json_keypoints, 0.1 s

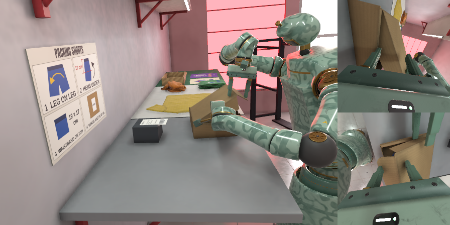R 432 34 173, 16 3 -99, 98 11 17, 60. L 537 90 111, 9 -98 -20, 2 -20 98, 67. Base. Camera 603 1116 435, 11 -95 -29, -99 -10 -7
{"right": {"points": [412.0, 30.3, 291.6, 392.2, 29.4, 166.6, 470.9, 37.8, 179.9]}, "left": {"points": [526.6, 207.1, 135.2, 537.9, 81.3, 153.6, 536.5, 98.8, 68.4]}, "base": [0.0, 0.0, 0.000]}

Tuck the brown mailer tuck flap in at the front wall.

{"right": {"points": [412.7, 30.3, 290.6, 393.0, 29.4, 165.7, 471.7, 37.8, 178.9]}, "left": {"points": [527.1, 207.2, 131.8, 538.5, 81.3, 150.2, 536.9, 99.2, 64.2]}, "base": [-0.1, -0.1, 0.000]}
